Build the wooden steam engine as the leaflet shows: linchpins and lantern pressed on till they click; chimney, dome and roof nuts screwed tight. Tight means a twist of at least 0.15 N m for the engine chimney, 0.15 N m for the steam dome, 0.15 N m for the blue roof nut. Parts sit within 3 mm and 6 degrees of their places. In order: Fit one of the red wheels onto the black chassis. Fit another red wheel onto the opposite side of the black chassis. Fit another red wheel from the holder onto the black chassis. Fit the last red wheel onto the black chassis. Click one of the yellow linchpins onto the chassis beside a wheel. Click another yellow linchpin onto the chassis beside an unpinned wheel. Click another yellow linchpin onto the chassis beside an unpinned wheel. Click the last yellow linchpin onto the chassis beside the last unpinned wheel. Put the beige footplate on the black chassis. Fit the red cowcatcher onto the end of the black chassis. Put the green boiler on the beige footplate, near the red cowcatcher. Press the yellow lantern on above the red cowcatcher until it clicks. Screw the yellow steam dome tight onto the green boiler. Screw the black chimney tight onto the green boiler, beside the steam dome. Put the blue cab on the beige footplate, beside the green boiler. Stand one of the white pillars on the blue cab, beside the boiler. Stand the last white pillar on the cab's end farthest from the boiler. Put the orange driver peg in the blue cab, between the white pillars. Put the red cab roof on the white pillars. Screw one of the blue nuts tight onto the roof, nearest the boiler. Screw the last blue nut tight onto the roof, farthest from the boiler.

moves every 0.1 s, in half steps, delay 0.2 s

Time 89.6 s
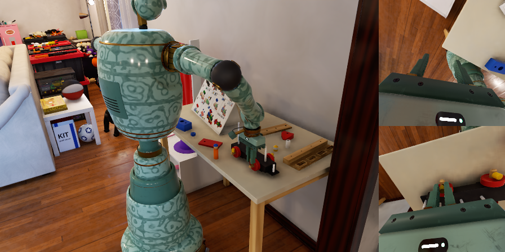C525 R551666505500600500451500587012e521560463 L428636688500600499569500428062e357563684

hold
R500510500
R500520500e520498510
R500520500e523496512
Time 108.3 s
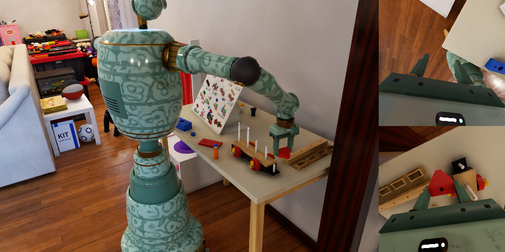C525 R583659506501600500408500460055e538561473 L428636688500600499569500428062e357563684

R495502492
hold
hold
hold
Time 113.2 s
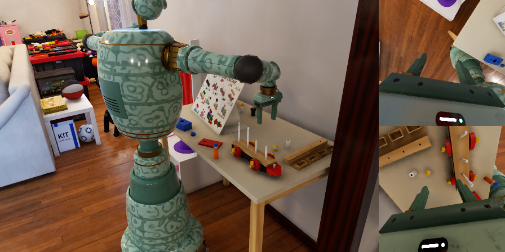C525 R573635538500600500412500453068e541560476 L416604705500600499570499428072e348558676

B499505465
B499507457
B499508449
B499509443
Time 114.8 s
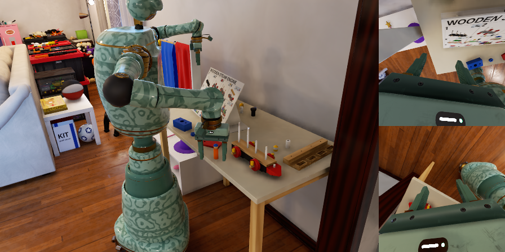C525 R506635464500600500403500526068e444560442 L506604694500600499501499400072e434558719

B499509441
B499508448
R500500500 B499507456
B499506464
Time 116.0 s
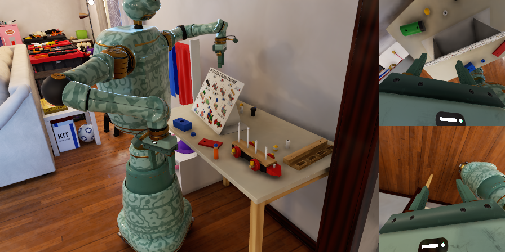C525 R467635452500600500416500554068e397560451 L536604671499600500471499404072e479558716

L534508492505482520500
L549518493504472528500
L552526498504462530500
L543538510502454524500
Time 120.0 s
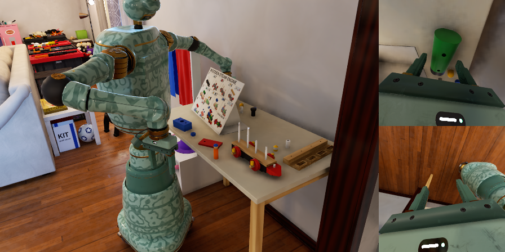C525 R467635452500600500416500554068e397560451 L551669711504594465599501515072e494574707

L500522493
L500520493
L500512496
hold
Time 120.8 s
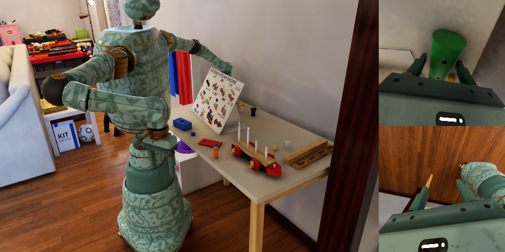C525 R467635452500600500416500554068e397560451 L552675708504594466599501515066e496579705

L500500500500500500490
L500500500500500500490
L500500500500500500490
hold
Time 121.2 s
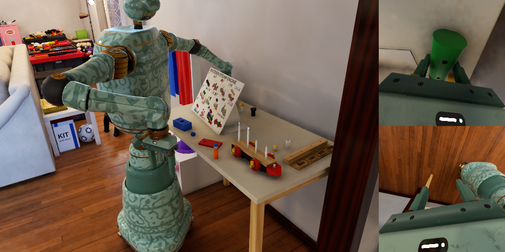C525 R467635452500600500416500554068e397560451 L552675708504594466599501515053e496578705

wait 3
L498468497500504500500
L498436489502512499500
L501408474504530500500
L504390459504548500500
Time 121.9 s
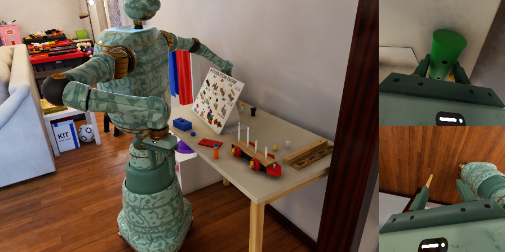C525 R467635452500600500416500554068e397560451 L552670708504594466599501512053e495577706

L505386453504560500500
L504388451503566501500
L507390448503574501500
L511390443503580501500
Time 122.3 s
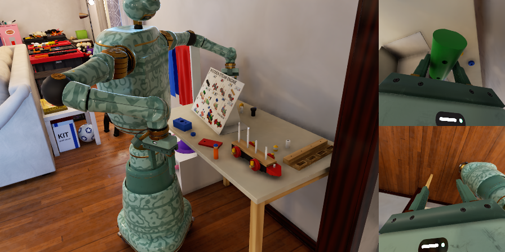C525 R467635452500600500416500554068e397560451 L553647699493595471597500474053e490566711

L511392438501584502500
L510394437498590501500e542488476
L507402436498594501500e546486471
L503410434499596503500e550482467
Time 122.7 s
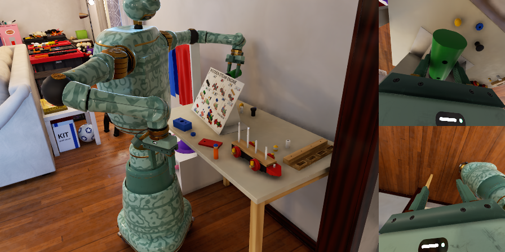C525 R467635452500600500416500554068e397560451 L555623687478596482564500423053e494563709

L495424431499598503500
L488438431499598503500
L480454429499596503500e532464472
L473464425500596504500e526452476
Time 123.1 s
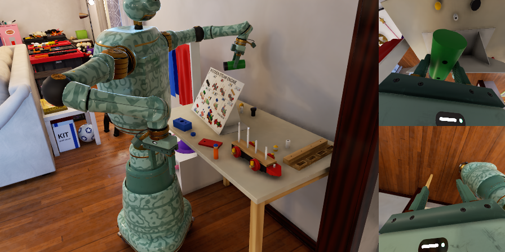C525 R467635452500600500416500554068e397560451 L555605672471596501495500400053e504560703

Re500504500 L468472424501596502500e523450475
L465482423501596502500e519456473
L465486423501596502500e522458469
L464492421502594503500
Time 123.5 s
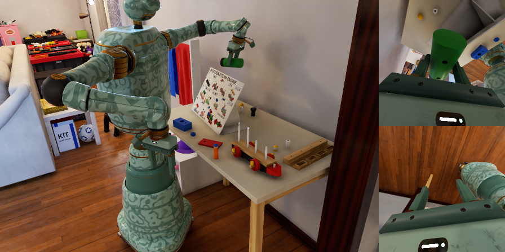C525 R467635452500600500416500554068e397560451 L549599656479595522429500429053e509551697

L463498420501594502500
L463506420501596502500
L465510419503596501500
L466514416502596499500
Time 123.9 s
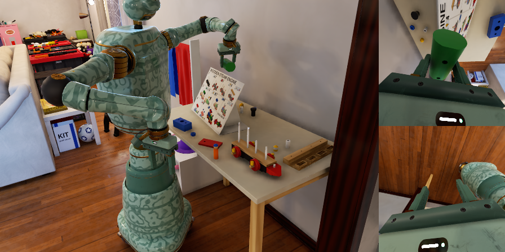C525 R467635452500600500416500554068e397560451 L541598639498595533400500495053e515546690

L467518415502596499500
L471524417502596499500e534550451
L473532416500596500500
L477538419500594500500
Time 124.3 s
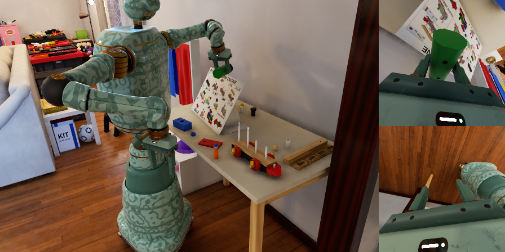C525 R467635452500600500416500554068e397560451 L534601621522594527423500564053e523549680

L478544418498596501500
L479548420498596501500e499618466
L480552421500594500500e486630467
L480554421500594500500e468638468
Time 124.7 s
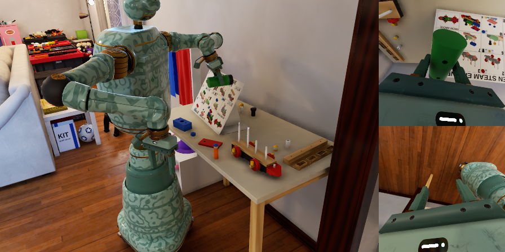C525 R467635452500600500416500554068e397560451 L528611602534594505486499599053e528566670

L479558422498596501500e450640469
L479560427498596501500e436632470
L480560429500594500500
L480558433500588500500
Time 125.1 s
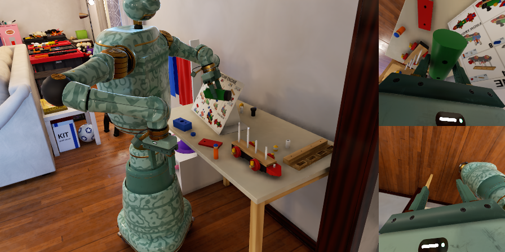C525 R467636452500600500416500554068e397560451 L524623585527594481556500583053e522595662

L484548447498570501500
L489534465497548499500
L495518482497526499500e481522488
Le491510496
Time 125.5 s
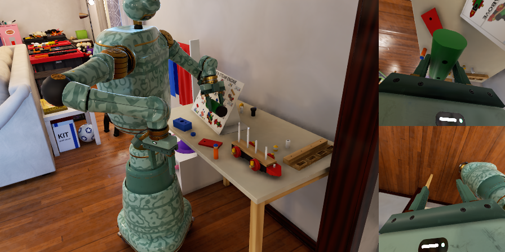C525 R467635452500600500416500554068e397560451 L520634572512594469593500537053e511613655

hold
hold
hold
hold
B501498500
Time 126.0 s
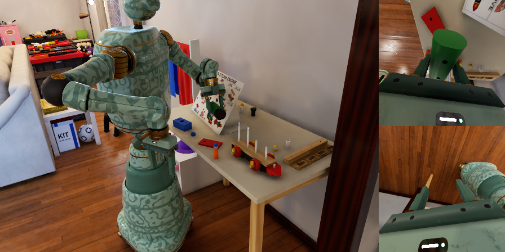C525 R467635452500600500416500554068e397560451 L519635570510594467595501530053e508616653

B505493500
B510487500
B515480501
B520473502
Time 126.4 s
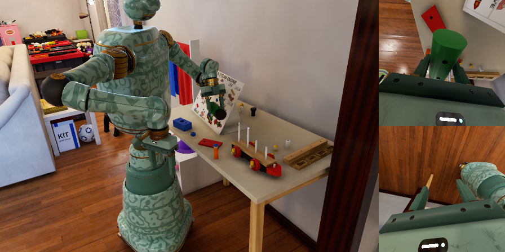C525 R467635450500600499416501554068e397560449 L520635568510594467595501530053e509616652

B524468502
B527465502
B528463502
B529462502
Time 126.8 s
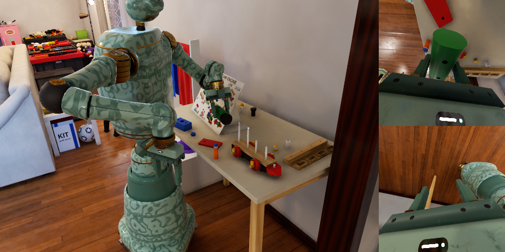C525 R473635435500600500416500554068e403560436 L526635554510594467595501531053e513616639

B529462502
B528463502
B525467502
B521472501
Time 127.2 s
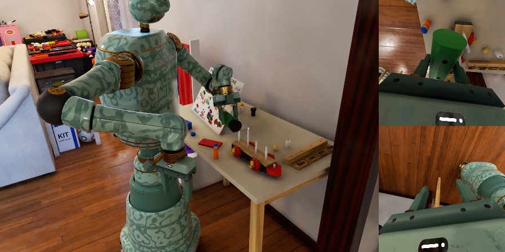C525 R482635415500600500415500553068e411560416 L533636534510594467595501531053e520616620

B517477501
B512484501
B507491500
hold
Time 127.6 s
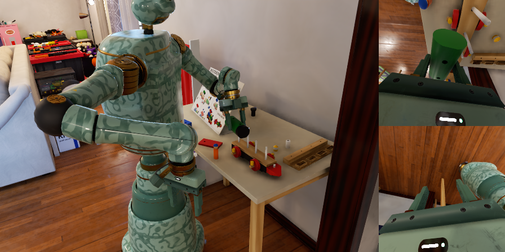C525 R487636402500600500415500553068e417560401 L538636521510594467595501532053e525616605

hold
hold
hold
hold
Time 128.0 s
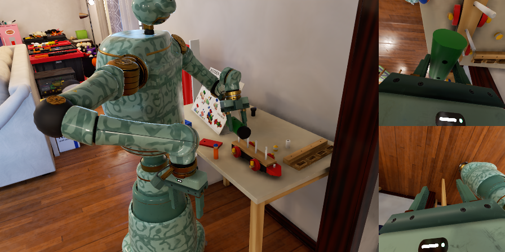C525 R488635401500600500415500553068e418560398 L539635520510594467595501532053e526616602

hold
hold
L506506483500494500500
L515516462500488500500
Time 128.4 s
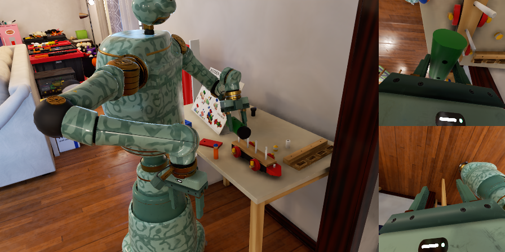C525 R488635401500600500415500553068e418560398 L539635520510594467595501532053e526616602

L520524445499484498500
L523528439499482498500
L520524450497484499500
L515514464497490499500e490510465
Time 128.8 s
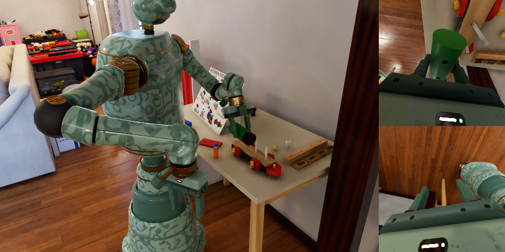C525 R488635400500600500415500553068e418560398 L543640510513594469591501541053e526617595

L506506483499494498500
hold
L498498501500500500500
hold
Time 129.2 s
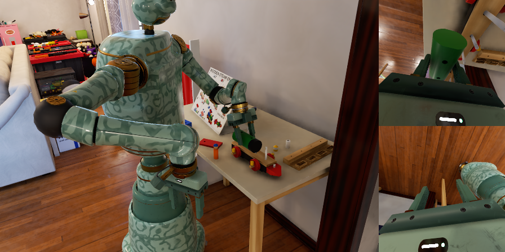C525 R488635400500600500415500553068e418560398 L545643504516594469588500547053e524619587

hold
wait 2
L520500512
L543500524497500499500
L556500531497498499500
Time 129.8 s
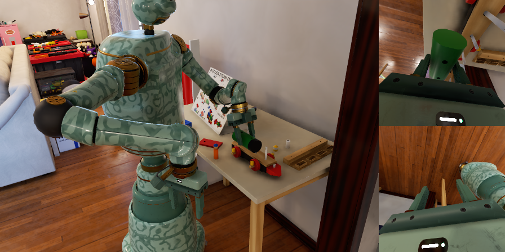C525 R488635401500600500415500553068e418560398 L545643504516594469588501547053e524619587

L556500531
L552500528
L542500522497498499500
L524504514
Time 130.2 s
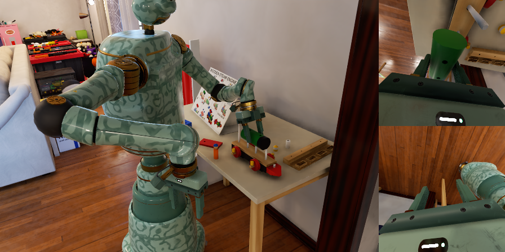C525 R488635401500600500415500553068e418560398 L556644510516593468588501547053e527617592

L508510507500500500500
L501514502
L500514500
L500508500
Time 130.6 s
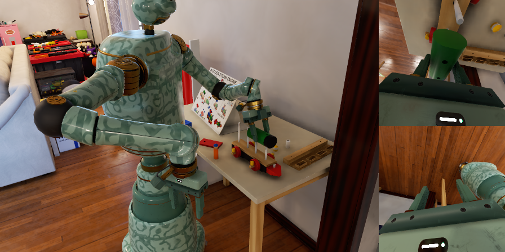C525 R488635401500600500415500553068e418560398 L563645513516593468588501548053e527616595

L498502501
hold
hold
hold
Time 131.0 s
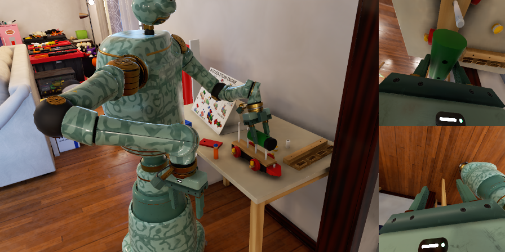C525 R488635401500600500415500553068e418560398 L563647513516593468588501548053e526617595

hold
L498498501
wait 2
L498522501e486512499
L498544501e477520499
L498552501
L498550501
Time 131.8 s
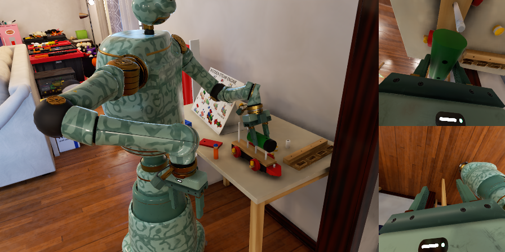C525 R488635401500600500415500553068e418560398 L562651513516593468588501548053e525618595

L499538498
L497522499
L498508501
L498502501500500500513
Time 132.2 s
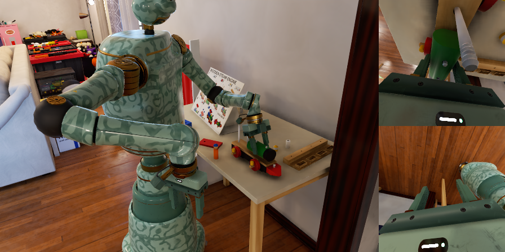C525 R488635401500600500415500553068e418560398 L563661513516593468588501548053e522621595

hold
hold
hold
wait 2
L500466500
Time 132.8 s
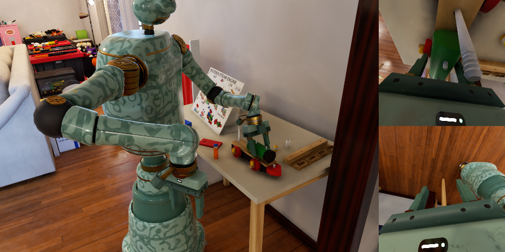C525 R488635401500600500415500553068e418560398 L562662513516593468588501548066e521621595

L501436502500500500473
L508428510503498501500
L517436518504496503500e526476497
L534460536510492506500e526476502
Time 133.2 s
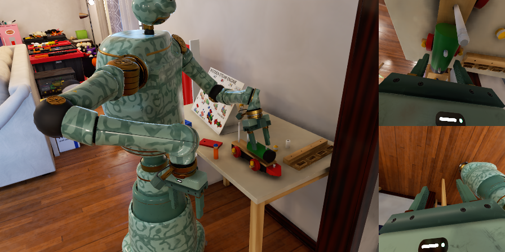C525 R488635401500600500415500553068e418560398 L563653513516593468588501548045e524619595

L550484557515486510500e529472507
L564514574519482514500
L567540584522480515500
L563562584525480516500
